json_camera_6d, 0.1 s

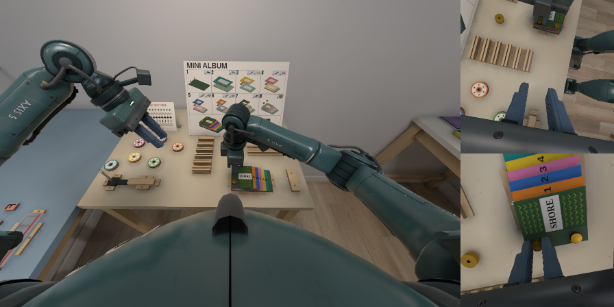R 15 48 548, 0 65 76, -1 76 -65, 14. L -191 -40 415, 43 58 69, 0 76 -65, 26. Base. Head 0 50. Camera 1294, 0 -64 -76
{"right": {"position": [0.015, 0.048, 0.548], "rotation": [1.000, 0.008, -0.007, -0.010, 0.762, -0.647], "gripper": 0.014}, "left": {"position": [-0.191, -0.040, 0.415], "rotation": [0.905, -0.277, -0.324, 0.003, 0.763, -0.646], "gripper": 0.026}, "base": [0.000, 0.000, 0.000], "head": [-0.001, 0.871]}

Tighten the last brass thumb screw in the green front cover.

{"right": {"position": [0.016, 0.048, 0.548], "rotation": [0.982, -0.140, 0.128, 0.189, 0.754, -0.629], "gripper": 0.029}, "left": {"position": [-0.191, -0.040, 0.415], "rotation": [0.905, -0.277, -0.324, 0.003, 0.763, -0.646], "gripper": 0.026}, "base": [0.000, 0.000, 0.000], "head": [0.002, 0.870]}
